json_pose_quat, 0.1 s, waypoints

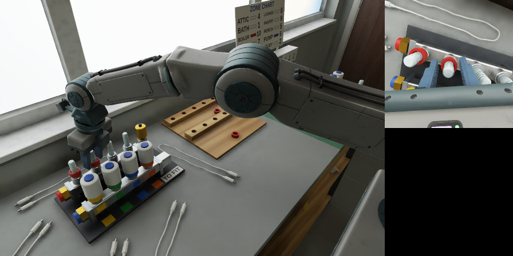R 743 336 104, 20 9 -98, 40 -92 0, 37. Base. Camera 189 502 571, 57 -58 -58, -71 -70 0
{"arm": {"position": [0.743, 0.336, 0.104], "rotation": [0.022, -0.973, -0.204, -0.108], "gripper": 0.037}, "base": [0.000, 0.000, 0.000]}

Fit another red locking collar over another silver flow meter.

{"arm": {"position": [0.743, 0.335, 0.114], "rotation": [0.022, -0.974, -0.199, -0.109]}, "base": [0.000, 0.000, 0.001]}
